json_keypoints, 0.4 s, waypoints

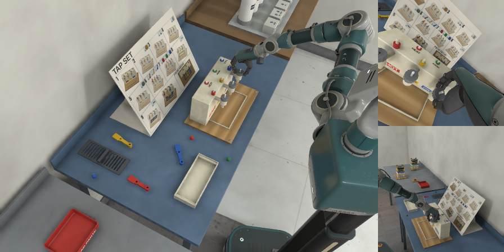R 289 -631 980, 0 1 -100, 94 -35 0, 30, tips 16 22 124, 24 65 126, 6 67 127, -10 41 56, -22 42 51. Base. Camera 468 510 2042, 1 -60 -80, -99 -11 7
{"arm": {"points": [288.7, -632.5, 1100.2, 265.8, -622.5, 980.2, 312.3, -639.7, 980.1], "thumb": [15.9, 21.9, 124.3], "index": [24.4, 65.4, 125.8], "middle": [6.5, 67.5, 126.7], "ring": [-9.8, 41.5, 56.0], "little": [-21.8, 41.5, 50.8]}, "base": [0.0, 0.0, 0.000]}

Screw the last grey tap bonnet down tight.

{"arm": {"points": [286.8, -631.6, 1098.5, 255.3, -630.1, 978.6, 317.2, -630.9, 978.3], "thumb": [14.8, 19.4, 124.7], "index": [23.8, 75.9, 125.2], "middle": [6.5, 75.5, 125.5], "ring": [-9.8, 40.4, 61.4], "little": [-21.3, 39.8, 55.6]}, "base": [-0.1, 0.0, -0.001]}
